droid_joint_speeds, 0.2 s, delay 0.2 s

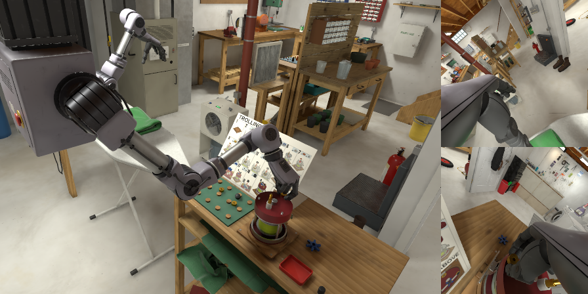R joints 32 12 76 -26 -100 73, 557 -467 158, 0 0 -100, 9 -100 0, 18, tips 15 30 124, 22 63 125, 5 63 125, -12 43 56, -28 40 51. L joints 53 27 97 28 -112 3, 593 424 415, 0 0 -100, -100 0 0, 96, tips 15 12 123, 26 -105 124, 5 -106 125, -16 -106 122, -40 -102 103. Torso joints 804. Base. Camera -188 -869 805, 61 61 -51, 73 -68 7

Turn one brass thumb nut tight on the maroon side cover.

[0.00, 0.00, 0.00, 0.00, 0.00, 0.00, 0.76, 0.003, -0.012, 0.001, 0.001, 0.011, 0.000, 0.000, 0.006, -0.004, 0.000, 0.000, 0.000, 0.000, 0.000, 0.000, 0.00, 0.00, 0.00, 0.00, 0.00, 0.00, 0.00, 0.000, 0.000, 0.000, 0.000, 0.000, 0.000, 0.000, 0.000, 0.000, 0.000, 0.000, 0.000, 0.000, 0.000, 0.000, 0.000, 0.000, 0.000, 0.00]
